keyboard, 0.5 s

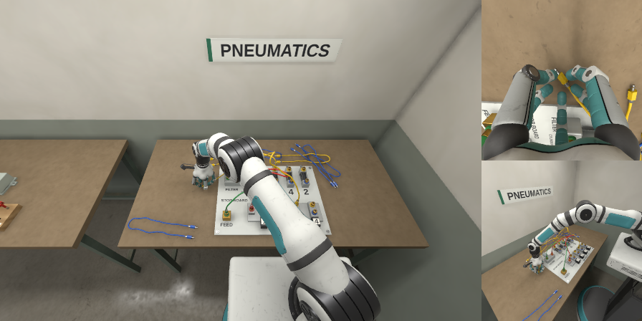R -193 898 587, -9 99 -7, 81 12 57, 33, tips 0 -24 147, 23 -7 147, 15 20 147, -14 20 147, -23 -7 147. Base. Camera 933, 0 77 64, 100 0 0

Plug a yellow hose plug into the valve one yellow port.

> a1 f19 s1
